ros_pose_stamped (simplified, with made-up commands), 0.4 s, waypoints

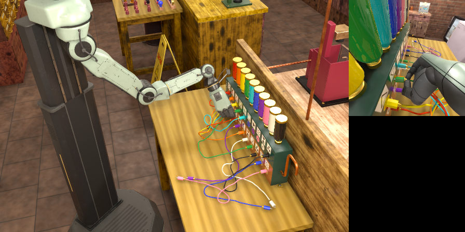R 474 547 132, 28 39 -88, 67 -74 -12, 0, tips 22 47 127, 25 65 129, 8 52 79, -13 50 71. Base. Camera 1252 -810 1331, -52 60 -61, 78 62 -6
pose: {position: {x: 0.4741, y: 0.5474, z: 0.1319}, orientation: {x: -0.909, y: -0.335, z: -0.204, w: 0.141}}
gripper: {position: 0.0000}
thumb: {thumb_x: 0.0221, thumb_y: 0.0470, thumb_z: 0.1275}
index: {index_x: 0.0252, index_y: 0.0647, index_z: 0.1295}
middle: {middle_x: 0.0083, middle_y: 0.0516, middle_z: 0.0788}
ring: {ring_x: -0.0135, ring_y: 0.0496, ring_z: 0.0708}
base: {forward: 0.0000, left: 0.0000, turn_left: 0.000}

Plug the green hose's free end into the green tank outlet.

pose: {position: {x: 0.4825, y: 0.5604, z: 0.1344}, orientation: {x: -0.908, y: -0.337, z: -0.205, w: 0.142}}
thumb: {thumb_x: 0.0259, thumb_y: 0.0658, thumb_z: 0.1156}
index: {index_x: 0.0297, index_y: 0.0462, index_z: 0.1174}
middle: {middle_x: 0.0083, middle_y: 0.0545, middle_z: 0.0751}
ring: {ring_x: -0.0135, ring_y: 0.0513, ring_z: 0.0670}
base: {forward: -0.0001, left: 0.0000, turn_left: 0.000}
